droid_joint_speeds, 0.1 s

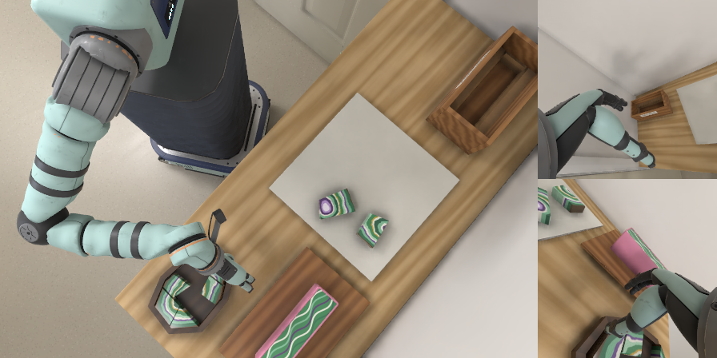R joints -29 52 22 126 58 -83 66, 292 -504 86, -1 0 -100, 85 -52 0, 62, tips 13 2 104, 18 76 105, 3 77 105. L joints 131 45 -86 86 128 -100 100, 478 14 499, 0 0 -100, -100 0 0, 81, tips 13 10 103, 18 -89 104, 3 -90 105. Torso joints 324. Base. Camera 356 -422 1041, -4 14 -99, 98 21 -1

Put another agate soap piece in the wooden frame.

[1.00, 0.12, -0.73, -0.29, -0.01, -0.40, 0.28, 0.23, 0.000, 0.000, 0.000, 0.000, 0.000, 0.000, 0.000, 0.000, 0.000, 0.00, 0.00, 0.00, -0.01, 0.00, 0.00, 0.00, 0.00, 0.000, 0.000, 0.000, 0.000, 0.000, 0.000, 0.000, 0.000, 0.000, -0.002, 0.000, 0.000, 0.00]
